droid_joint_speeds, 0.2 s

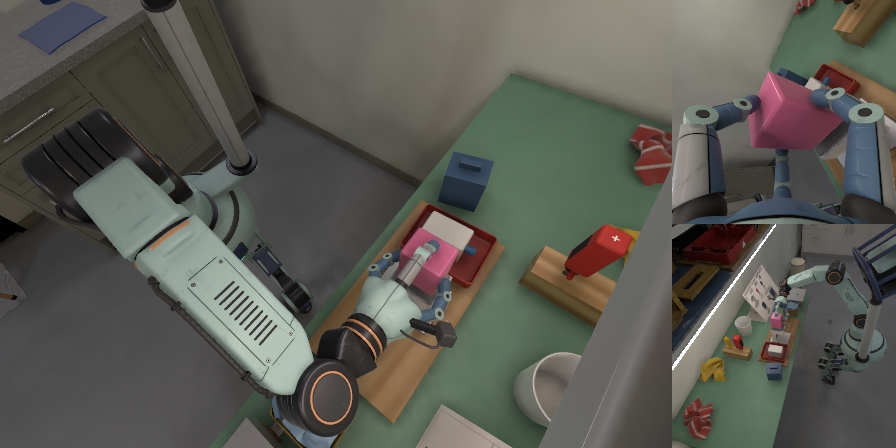R joints -6 24 86 69 84 60, 478 284 232, -18 92 -34, 5 -34 -94, 68, tips 0 -38 145, 40 19 146, -40 20 146. Torso joints 156. Base. Camera 576 101 722, -44 22 -87, 63 77 -12

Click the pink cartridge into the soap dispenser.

[0.00, 0.03, 0.02, 0.00, -0.02, -0.05, 0.63, 0.000, 0.000, 0.000, 0.000, 0.000, 0.000, 0.000, 0.000, 0.000, 0.000, 0.000, 0.000, 0.00]
